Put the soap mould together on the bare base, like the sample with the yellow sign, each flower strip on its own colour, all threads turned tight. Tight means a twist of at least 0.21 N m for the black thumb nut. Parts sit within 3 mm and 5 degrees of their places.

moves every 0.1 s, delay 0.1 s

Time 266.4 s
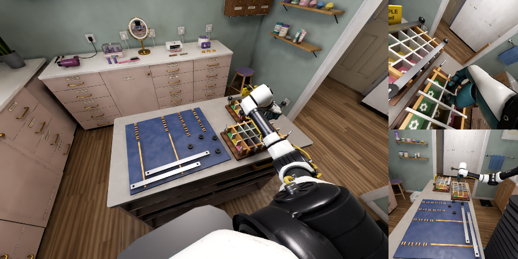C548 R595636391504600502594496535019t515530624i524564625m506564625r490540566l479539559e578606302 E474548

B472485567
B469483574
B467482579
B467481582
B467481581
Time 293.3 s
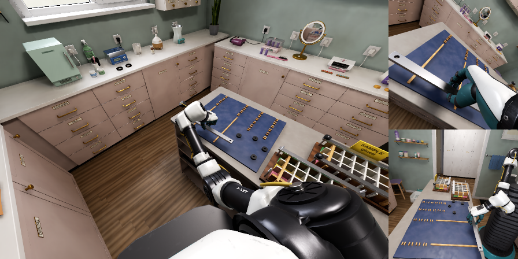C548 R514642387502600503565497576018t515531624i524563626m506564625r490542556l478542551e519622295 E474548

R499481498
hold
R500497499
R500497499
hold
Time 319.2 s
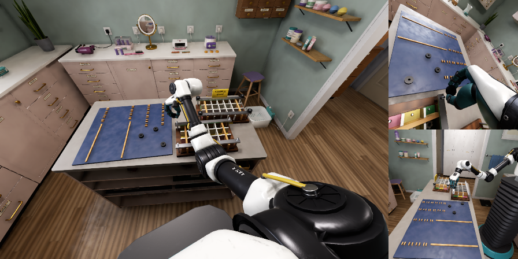C548 R471632392498600501411498546021t515528624i524564626m506564625r490543556l478542551e514609310 E474548

hold
hold
hold
hold
R502504498
R504510498
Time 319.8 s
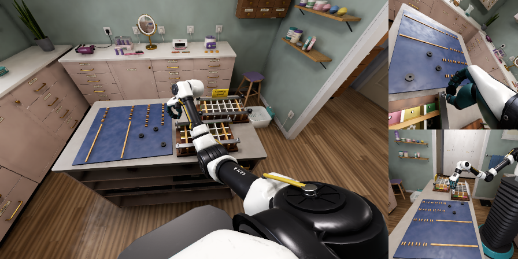C548 R471633392498600501411498546021t515528624i524564626m506564625r490543556l478542551e515609310 E474548

R503513498
R501511498
R499507498
R499505498
R500503499
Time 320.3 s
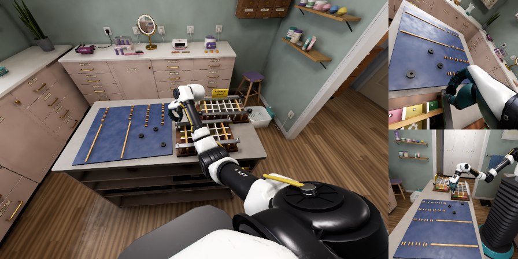C548 R472638392498600501411498546021t515528624i524564626m506564625r490543556l478542551e516611309 E474548

R500503499
R500503499
R500504498
hold
hold
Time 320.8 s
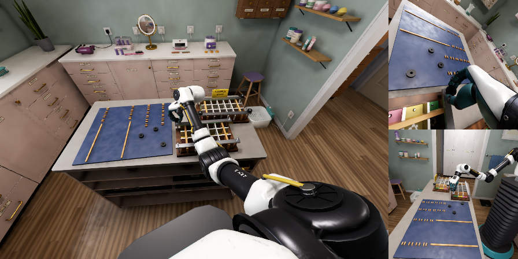C548 R472640392498600502411497546021t515527624i524563625m506564624r490543556l478542551e516611309 E474548

R500503499
hold
hold
R500495499t502518495i499491498
R500486499
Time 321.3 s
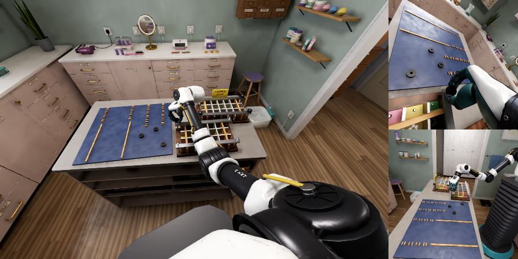C548 R472640393498600502411497546021t515527624i524563625m506564624r490543556l478542551e516611309 E474548

R500480499
R499478498
R499484498
hold
hold
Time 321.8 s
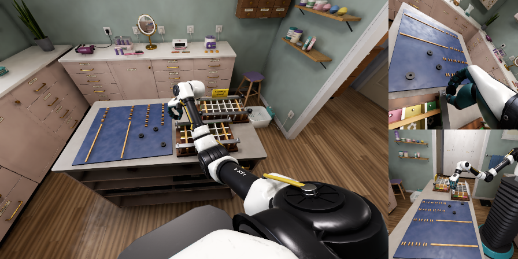C548 R472633392498600502411498546021t515528624i525564626m506564624r490543556l478542551e516609310 E474548

hold
Ri498490497
R500498498
hold
hold
hold
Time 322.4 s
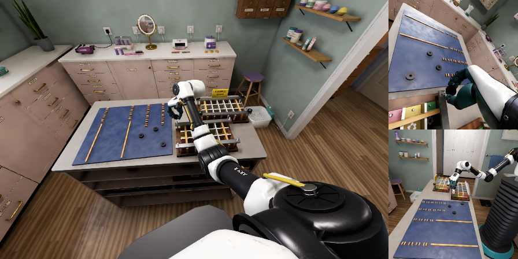C548 R472633392498600501411498546021t515528624i525564626m506564624r490543556l478542551e516610310 E474548

R500504500
R500510500
R500513500
R500511499
R500507499
R500504498
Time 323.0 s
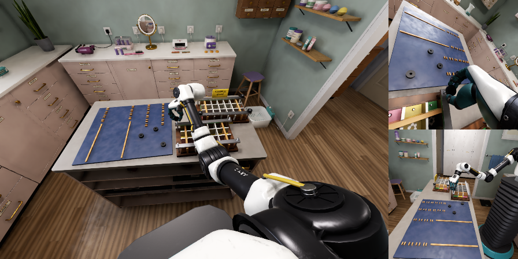C548 R472638392498600501411498546021t515528624i525564626m506564624r490543556l478542551e516610309 E474548

R500503498
R500503498
R499504499
R499504499
hold
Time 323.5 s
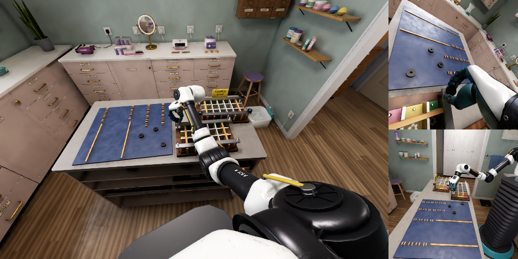C548 R472640393498600502411497546021t515528624i525563626m506564624r490543556l478542551e516611309 E474548

hold
hold
R500498498
hold
hold
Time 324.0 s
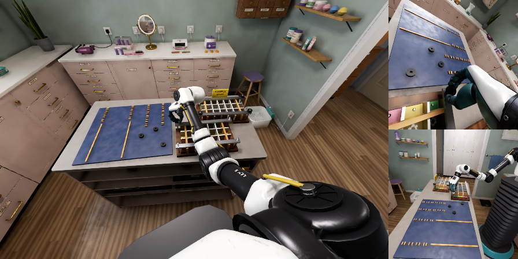C548 R472641393498600501411498546021t515528624i525563626m506564624r490543556l478542551e517611309 E474548

R500500498
R500503498
R500504498
R500504498t502513497i498492498m500495499
Rt501504499i499497499m500498499
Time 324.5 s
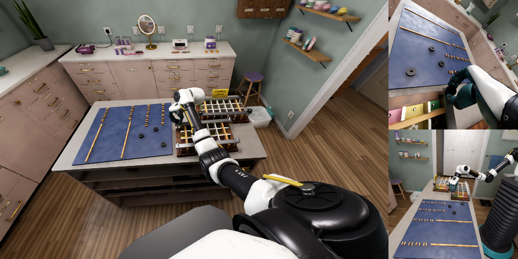C548 R472643392498600501411498546021t515528624i525564626m506565625r490543556l478542551e517611308 E474548

Rt500499500i500501500m500501500
Rt500496500i500503500m500502499
Rt500495500i500504500m500504500
Rt500495500i499508499m500506500r500500503l500498504
Rt500497500i499506499m500506500r500499504l500499503
